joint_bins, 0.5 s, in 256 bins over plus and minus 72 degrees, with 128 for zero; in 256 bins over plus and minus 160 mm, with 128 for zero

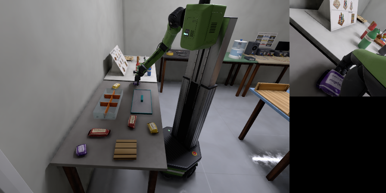R joints -32 39 82 -64 129, 157 -535 771, 10 -4 -99, -35 -94 0, 65, tips 15 6 124, 23 87 126, 6 87 125, -10 40 66. Torso joints 854. Base. Camera 871 601 1433, -50 -69 -53, -82 56 5

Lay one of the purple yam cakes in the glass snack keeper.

128 128 128 128 128 95 128 136 128 128 120 128 128 115 128 128 128 128 128 128 128 128
